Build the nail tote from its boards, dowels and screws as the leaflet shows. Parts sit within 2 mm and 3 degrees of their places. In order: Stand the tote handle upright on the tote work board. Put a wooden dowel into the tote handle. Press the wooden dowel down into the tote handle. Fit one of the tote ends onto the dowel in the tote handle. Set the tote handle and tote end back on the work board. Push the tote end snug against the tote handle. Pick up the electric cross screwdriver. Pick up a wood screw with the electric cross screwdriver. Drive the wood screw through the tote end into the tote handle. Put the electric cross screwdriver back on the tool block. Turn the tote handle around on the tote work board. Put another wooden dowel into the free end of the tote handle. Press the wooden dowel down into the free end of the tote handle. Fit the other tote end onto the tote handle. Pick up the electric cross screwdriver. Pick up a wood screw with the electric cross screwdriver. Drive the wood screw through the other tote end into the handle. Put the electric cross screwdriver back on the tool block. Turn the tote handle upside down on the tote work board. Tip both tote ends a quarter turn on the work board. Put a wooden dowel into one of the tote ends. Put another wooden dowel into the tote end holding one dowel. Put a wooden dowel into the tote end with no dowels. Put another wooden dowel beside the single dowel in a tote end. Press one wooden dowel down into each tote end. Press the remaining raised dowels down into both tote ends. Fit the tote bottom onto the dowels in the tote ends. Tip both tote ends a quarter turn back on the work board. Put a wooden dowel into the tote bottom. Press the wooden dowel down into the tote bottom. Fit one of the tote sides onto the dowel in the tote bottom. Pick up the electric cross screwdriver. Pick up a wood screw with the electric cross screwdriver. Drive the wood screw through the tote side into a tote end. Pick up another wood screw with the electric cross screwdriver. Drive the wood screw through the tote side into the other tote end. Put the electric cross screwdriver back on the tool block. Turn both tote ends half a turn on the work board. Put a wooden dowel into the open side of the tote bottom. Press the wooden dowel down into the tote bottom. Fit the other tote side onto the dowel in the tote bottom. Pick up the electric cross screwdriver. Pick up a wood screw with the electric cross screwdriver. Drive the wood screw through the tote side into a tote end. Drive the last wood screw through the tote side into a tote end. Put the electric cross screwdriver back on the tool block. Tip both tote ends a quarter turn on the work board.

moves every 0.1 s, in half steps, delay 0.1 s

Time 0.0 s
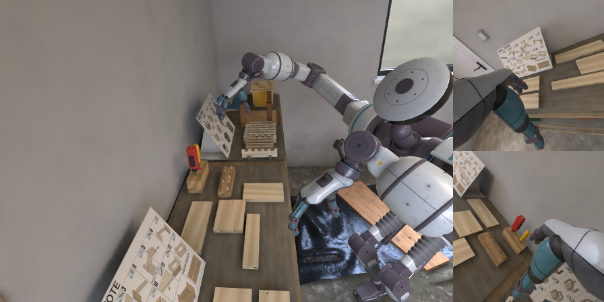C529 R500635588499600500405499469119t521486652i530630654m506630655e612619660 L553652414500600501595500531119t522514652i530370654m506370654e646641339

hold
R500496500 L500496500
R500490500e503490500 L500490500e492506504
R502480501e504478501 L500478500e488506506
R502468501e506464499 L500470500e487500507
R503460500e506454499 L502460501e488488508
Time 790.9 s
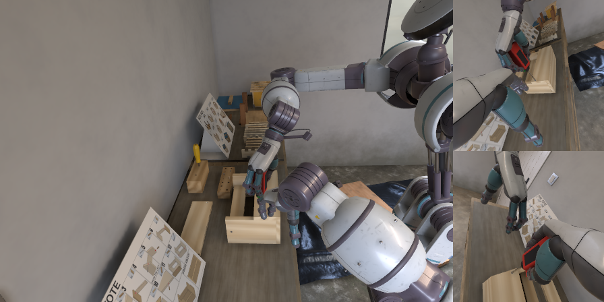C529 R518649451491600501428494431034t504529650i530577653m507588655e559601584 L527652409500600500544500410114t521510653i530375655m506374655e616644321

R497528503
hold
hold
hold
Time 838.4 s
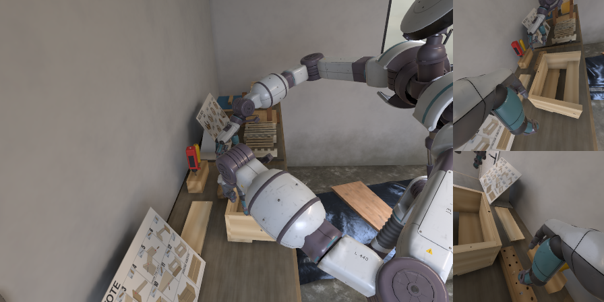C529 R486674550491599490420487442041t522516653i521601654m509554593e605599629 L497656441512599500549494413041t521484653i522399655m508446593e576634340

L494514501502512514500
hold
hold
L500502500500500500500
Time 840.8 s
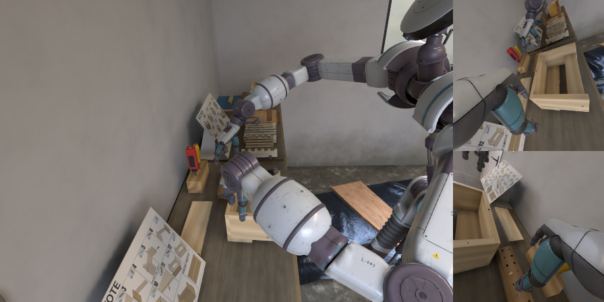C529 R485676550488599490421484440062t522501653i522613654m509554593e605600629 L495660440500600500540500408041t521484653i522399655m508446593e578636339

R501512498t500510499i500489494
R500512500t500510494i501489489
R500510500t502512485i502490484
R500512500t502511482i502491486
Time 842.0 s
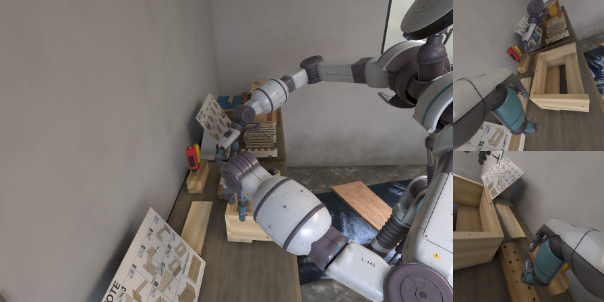C529 R485683550488599490421485440011t524535633i526579635m509554593e604602628 L495660440500600500540500408041t521484653i522399655m508446593e579636339

R500510500t500497500i500499500m500500501
R502512501t500500501
R500512500t500501500i500500501m500500501
R500512500t501510497i502491496m500500497
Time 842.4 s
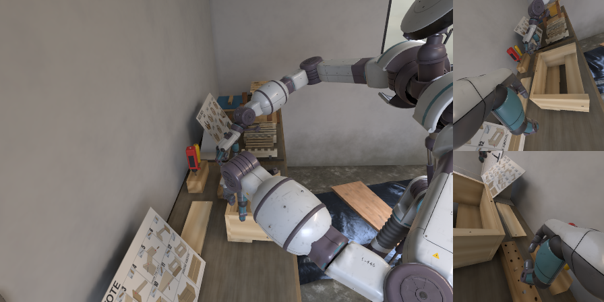C529 R485685550488599490421484440010t524535634i526577635m509554593e604603628 L495660440500600500540500408041t521484653i522399655m508446593e579636339

R500510500t500501500i500501500m500501500
R502510501t500501500i500501500
R500510500i499506502
R500512500t500500501
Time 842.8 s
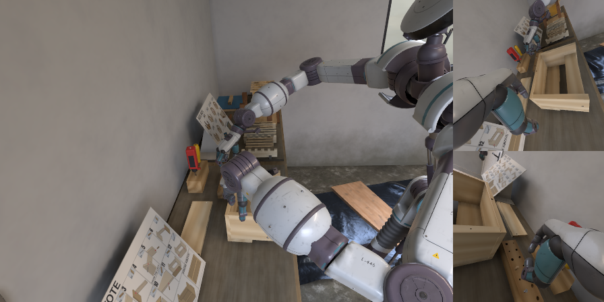C529 R485687550488599490421484440006t524539633i527576635m509555593e604604628 L495660440500600500540500408041t521484653i522399655m508446593e579636339

R500512500
R500512500
R500514500
R500518500502498501500m500499500e496502499
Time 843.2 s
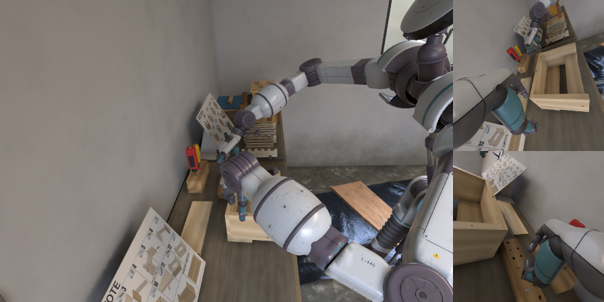C529 R485689550488599490421485440007t525539634i527578635m509555593e604605627 L495660440500600500540500408041t521484653i522399655m508446593e579636339

R502526501e495504496 Le498496496
R500532500e495510496
R500532500e497512495
R500528500
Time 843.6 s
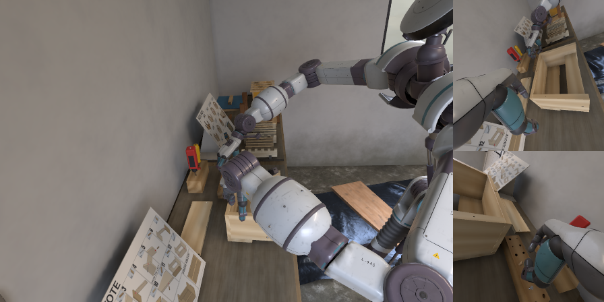C529 R485695550488599491422484439007t524539634i527578635m509554593e603607627 L495659440500600500540500408041t521484653i522399655m508446593e578635338

hold
R500504500
hold
hold
R500508500
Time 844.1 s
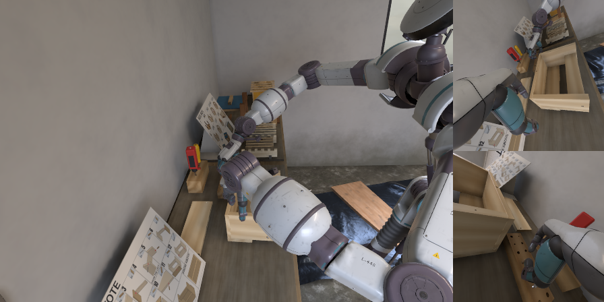C529 R485697550488599491422485439007t524539634i527578635m509554593e602608626 L495660440500600500540500408041t521484653i522399655m508446593e578635338

R500514500
R500520500
R498520499
R498520499
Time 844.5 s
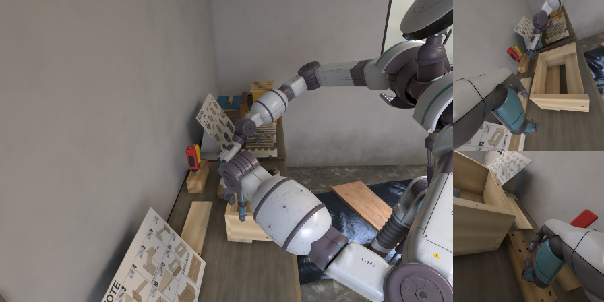C529 R485700550488599491422485439007t524539634i527578635m509554593e602609626 L495660440500600500540500408041t521484653i522399655m508446593e578635338

R500518500
R502514501
R502512501
hold
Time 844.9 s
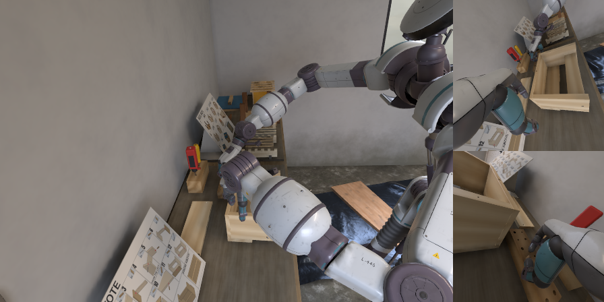C529 R485704550488599491422485439007t524539634i527578635m509554593e601611625 L495660440500600500540500408041t521484653i522399655m508446593e578635338

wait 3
R498502499
R498504499
hold
R500504500t499499499
Rt499499500
hold
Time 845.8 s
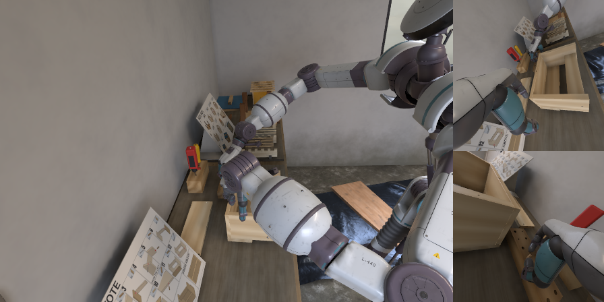C529 R485704550488599491422485439006t524539633i527578635m509554593e601612625 L495660440500600500540500408041t521484653i522399655m508446593e578635338

hold
Rt500500501i500499500
Rt500504501i500495500
hold
Ri500495500
Rt500503500i501495500
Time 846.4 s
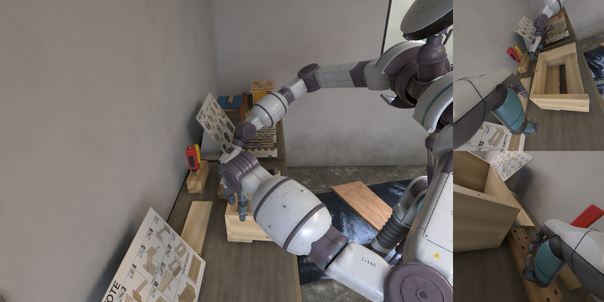C529 R485704550488599491422485439002t524542633i527574635m509554593e601612625 L495660440500600500540500408041t521484653i522399655m508446593e578635338

Ri501495500
Rt500503500i501495500
Rt500499500i499500500
Rt500500499i500499499m500500499
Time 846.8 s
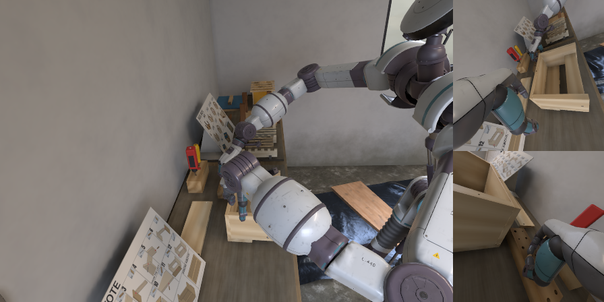C529 R485704550488599491422485439000t524544633i528569636m509554593e601612625 L495660440500600500540500408041t521484653i522399655m508446593e578635338

R500504500t500502499i500498498m500500496
R500504500
Ri501497499m500500496
Rm500500496
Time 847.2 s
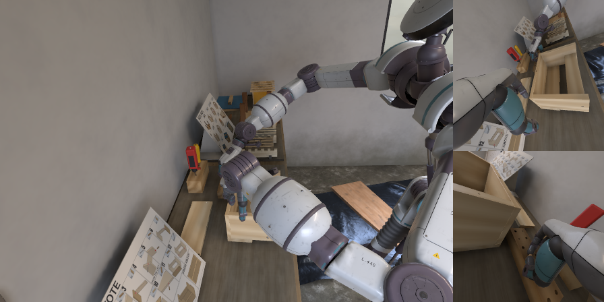C529 R485705550488599491422485439000t524544632i527569635m509554590e601612625 L495660440500600500540500408041t521484653i522399655m508446593e578635338

R498504499t501502500m500500496
Rm500500496
Rm500500496
Rm500500496
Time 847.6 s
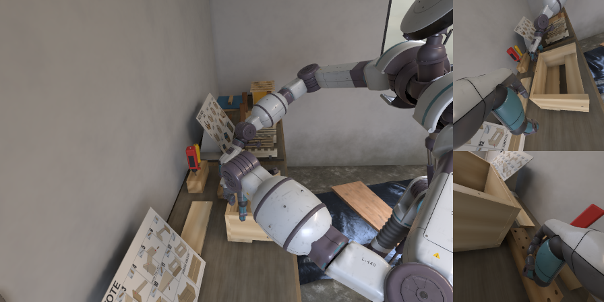C529 R485705550488599491422485439000t524545632i528569635m509554585e601612624 L495660440500600500540500408041t521484653i522399655m508446593e578635338

hold
hold
R500498500
R500496500
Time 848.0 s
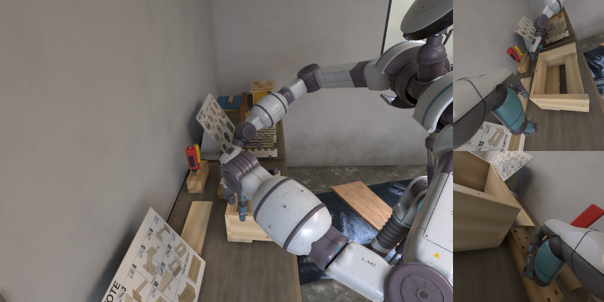C529 R485705550488599491422485439000t524545632i528569635m509554581e601612624 L495660440500600500540500408041t521484653i522399655m508446593e578635338

R500488500i500497499m500501499
R500480500
R500472500
R501466498t500504499
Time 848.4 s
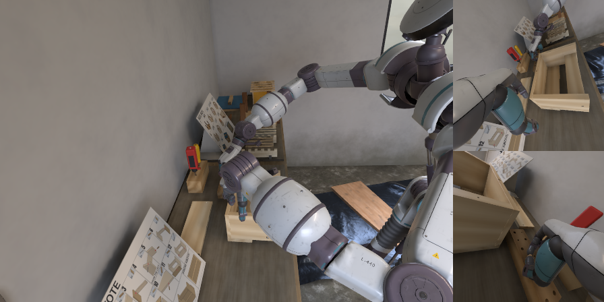C529 R485703550488599491422485439000t524544633i528568635m509555581e602611625 L495660440500600500540500408041t521484653i522399655m508446593e578635338

R501454493
R500444484498496499500
R500434462498492499500e490474500
R502428440500488500500e479472494 L500500500
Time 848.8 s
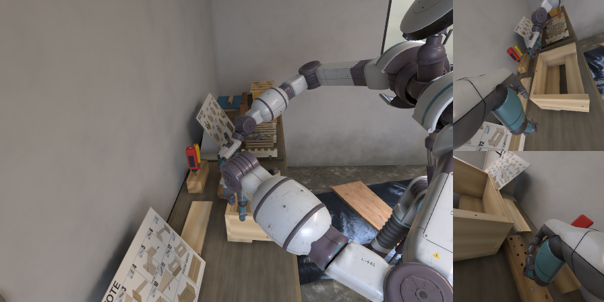C529 R485694549488599490422484439000t524545633i528568635m509555581e603608626 L495659440500600500540500408041t521484653i522399655m508446593e578635338

R501424422500484500500e472472487
R502424412500482500500e464478481
R501428406500482500500e458480476
R501438403500482500500e454484471
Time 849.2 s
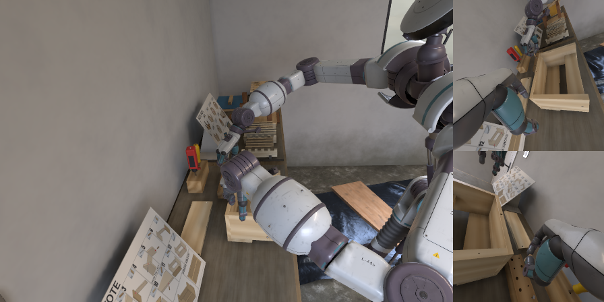C529 R485679535488599489429484431000t524545633i527568635m509555581e598602624 L495659440500600500540500408041t521484653i522399655m508446593e578635338

R502454399498482499500e449488464
R501466390498482499500e443494456
R504484390498482499500e441502452
R503494394500484500500e445506451
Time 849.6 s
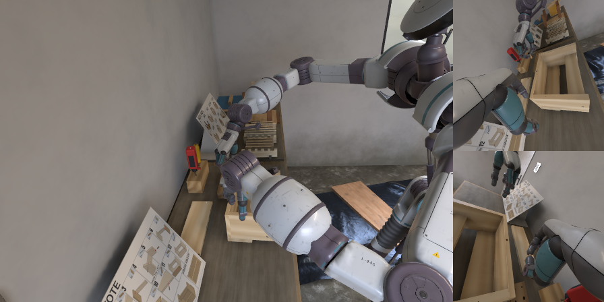C529 R486669514490599488438484423000t524545633i527568635m509555581e588600618 L495659440500600500540500408041t521484653i522399655m508446593e578635338

R501506419500488500500e457508458
R501518444500490500500
R502528476
R501522493
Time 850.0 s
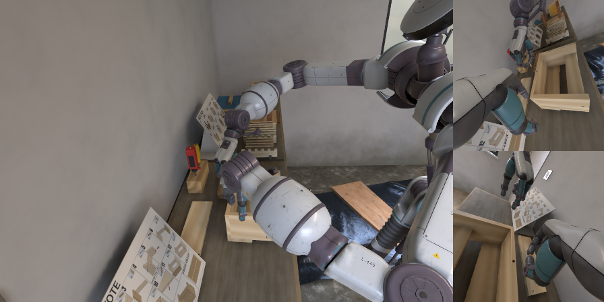C529 R486670497492599487445485418000t524545633i527568635m509555581e578601609 L495660440500600500540500408041t521484653i522399655m508446593e578635338

R500512503
R502506501
hold
hold
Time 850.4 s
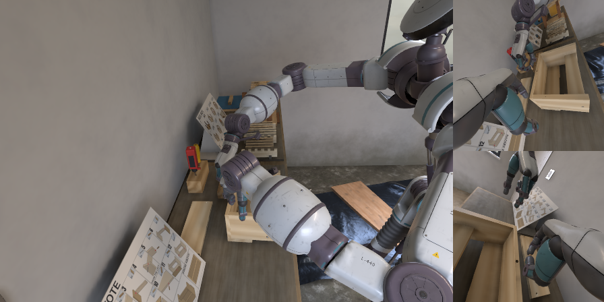C529 R486673496492599487446484417000t524545633i527568635m509555581e578603608 L495659440500600500540500408041t521484653i522399655m508446593e578635338

hold
R505502497
R511506493
R518508491
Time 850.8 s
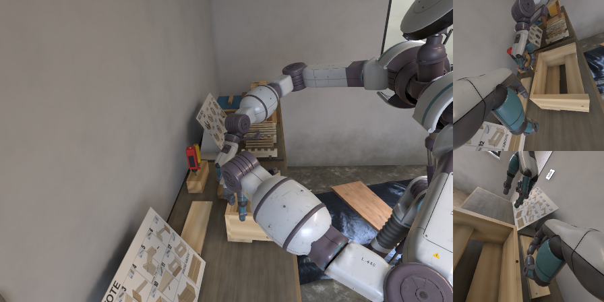C529 R486673496492599487446484417000t524545633i527568635m509555581e578603608 L495660440500600500540500408041t521484653i522399655m508446593e578635338

R518510491
R512510494
R505510497
hold
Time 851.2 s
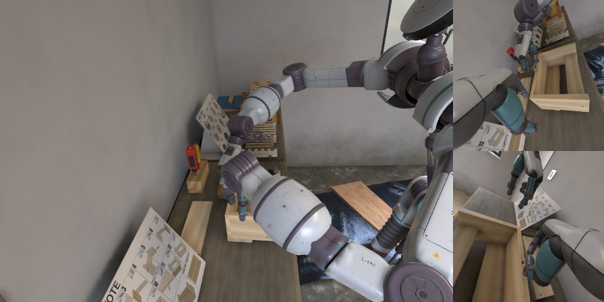C529 R489675494491599487446484417000t524545633i527568635m509555581e579604609 L495659440500600500540500408041t521484653i522399655m508446593e578635338

hold
hold
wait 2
R500502500
R502504501
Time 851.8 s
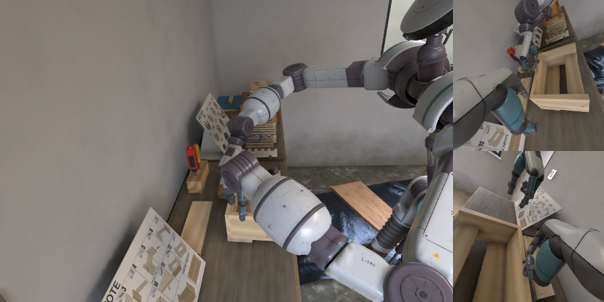C529 R489675494491599487446484417000t524545633i527568635m509555581e579604608 L495659440500600500540500408041t521484653i522399655m508446593e578635338

R500506503
R500506503
R499506502
R500504500t502503499
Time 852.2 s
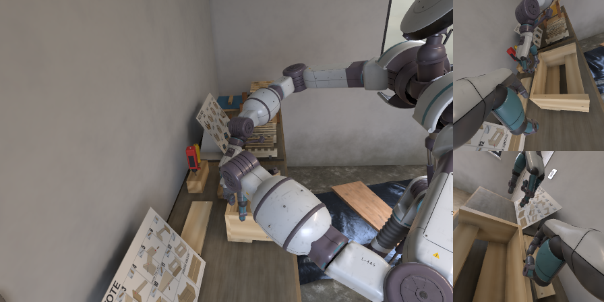C529 R490676494492599487446484417000t524545633i527568635m509555581e579605609 L495659440500600500540500408041t521484653i522399655m508446593e578635338

R500504500
R501504498
R500506500
R500506500
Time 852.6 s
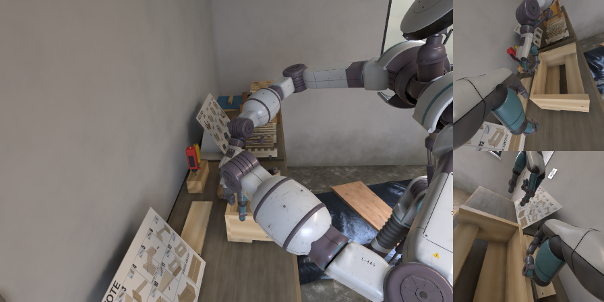C529 R490677494491599487446484417000t525545633i527568635m509555581e579605608 L495659440500600500540500408041t521484653i522399655m508446593e578635338

R500500500
hold
hold
hold
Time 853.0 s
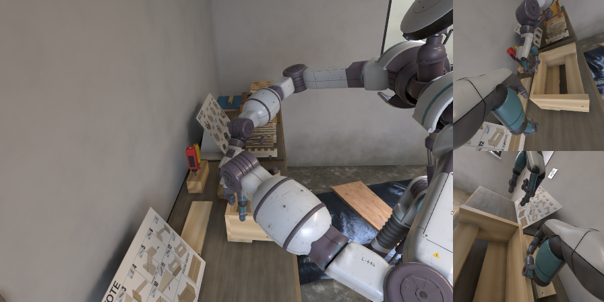C529 R490677494492599487446484417000t525545633i528568635m509555581e579606608 L495660440500600500540500408041t521484653i522399655m508446593e578635338

hold
hold
hold
R500502497
R500504497
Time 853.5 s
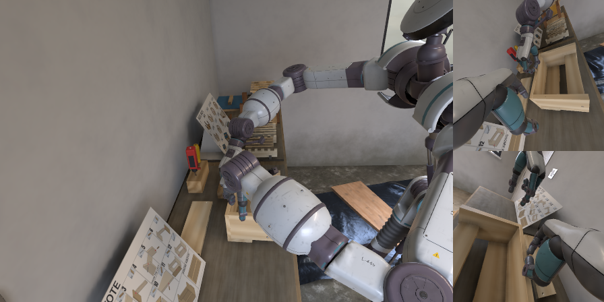C529 R490677494492599487446484417000t525545633i528568635m509555581e579606609 L495659440500600500540500408041t521484653i522399655m508446593e578635338

hold
R498506499
hold
hold
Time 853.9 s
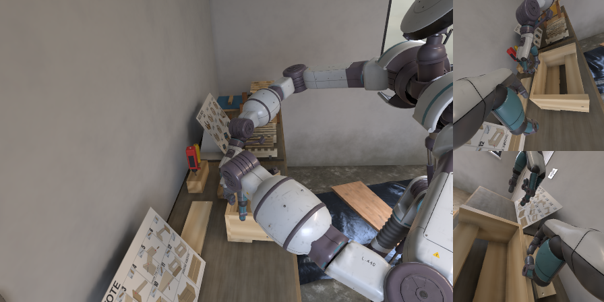C529 R490677494491599487446484417000t525544633i528568635m509555581e579606608 L495659440500600500540500408041t521484653i522399655m508446593e578635338

R500502497
hold
hold
R500500500t500503499i500498500
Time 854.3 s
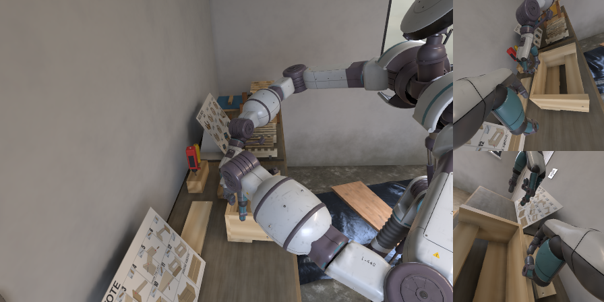C529 R489678494491599487446484417000t525544633i528568635m509555581e579606608 L495660440500600500540500408041t521484653i522399655m508446593e578635338

R500502500t500501500i500499500
Rt500499500i500501500
hold
Rt500499500i500501500
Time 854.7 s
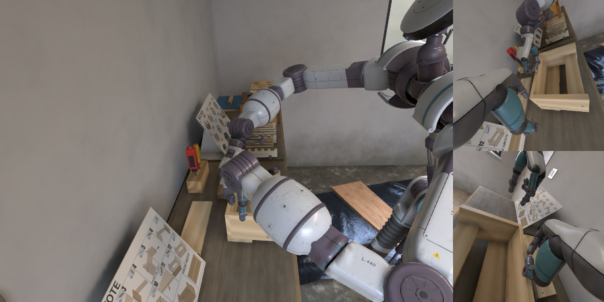C529 R490678494491599487446484417000t524543633i527569635m509555581e579606608 L495659440500600500540500408041t521484653i522399655m508446593e578635338

Rt500499500i500502500
Rt500496500i499504500
Rt500492500i499509500m500499505
Rm500500507
Rt500497500m500499509
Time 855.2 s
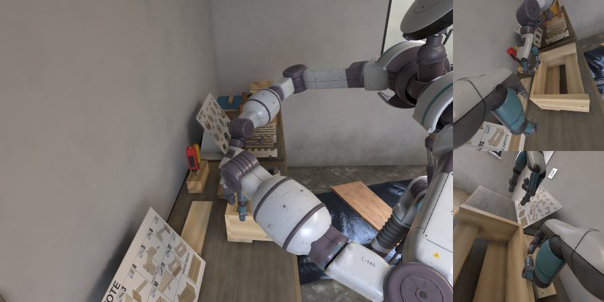C529 R490678494492599487446484417002t524541633i527572635m509555581e579606608 L495659440500600500540500408041t521484653i522399655m508446593e578635338

Rt500501500m500500507
Rm500500505
R500498500
R498494499
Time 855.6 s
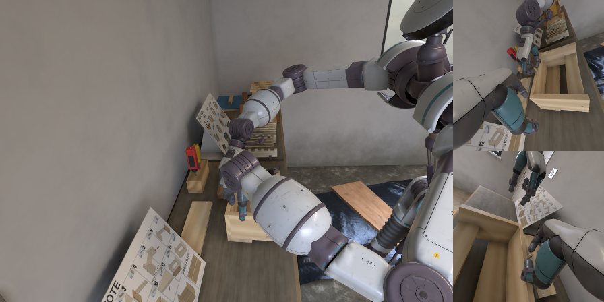C529 R489678494491599487446484417009t524537633i526579635m509554591e579606608 L495659440500600500540500408041t521484653i522399655m508446593e578635338

R498484499m500500501
R500468500
R500452500
R500434500
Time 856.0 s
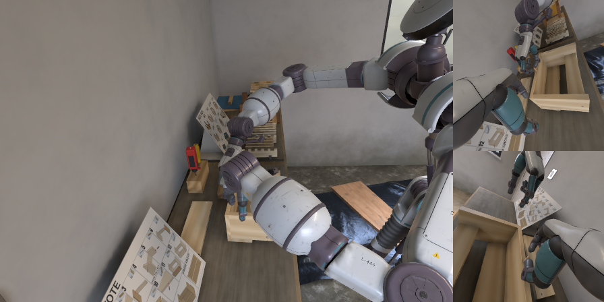C529 R489675494492599487446484417009t524537633i526579635m509554593e579605609 L495660440500600500540500408041t521484653i522399655m508446593e578635338

R500428500t500498500i500503500e499464507
R500438500t500495500i499505500e501466506
R501460498e499478502
R498482499
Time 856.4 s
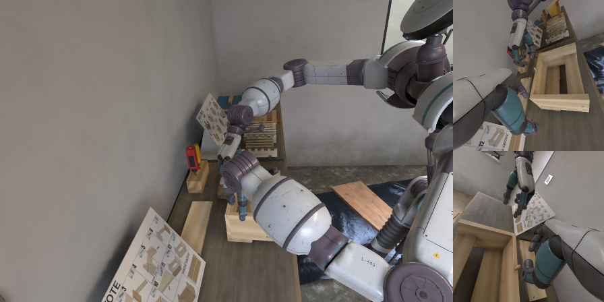C529 R489662494491599487446484417011t524536633i526581635m509554593e579598610 L495659440500600500540500408041t521484653i522399655m508446593e578635338

hold
R500500500
R500498500
hold
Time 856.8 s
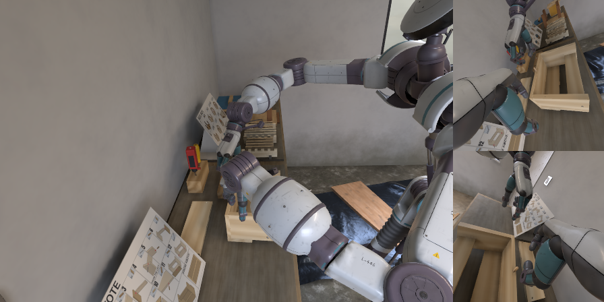C529 R489659494492599487446484417016t524533633i525584636m509554593e579598610 L495660440500600500540500408041t521484653i522399655m508446593e578635338

Rt508504502i499507503m500500503
Rt537522502i499532510m499504525
Rt556545491i501562505m496547559
Rt553564473i510575488m497612545
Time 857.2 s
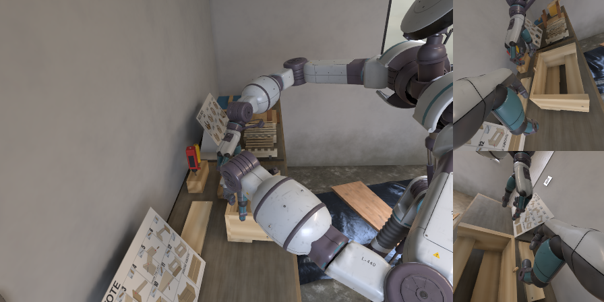C529 R489659494491599487446484417016t535537636i524593640m509554599e579597610 L495659440500600500540500408041t521484653i522399655m508446593e578635338

Rt523571458i509556480m497624511
Rt495556462i510527483m502586479
Rt484533478i506511490
Rt490512492i504508492m502512488
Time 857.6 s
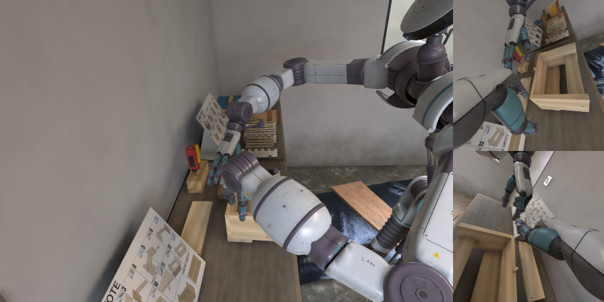C529 R489659494492599487446484417038t587615599i533669628m505677638e579597610 L495659440500600500540500408041t521484653i522399655m508446593e578635338

Rt493505498i502506495
R498504499499504502500t496501501i501504496
R500510497496510502500m500502498
R499520494491520505500t499500501
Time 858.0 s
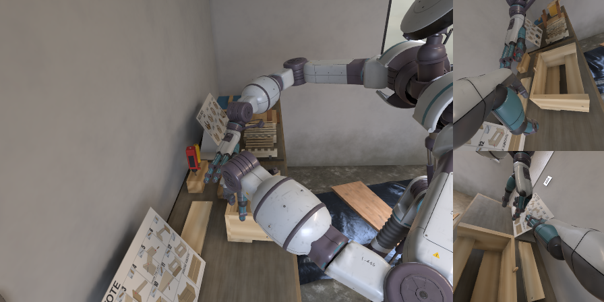C529 R489659494491599487445484418034t574628591i537677620m507688627e579598610 L495659440500600500540500408041t521484653i522399655m508446593e578635338

R499526492487528507500t499500500
R499532489484534507500
R498532486482536509500t499500500
R498534486482536509500
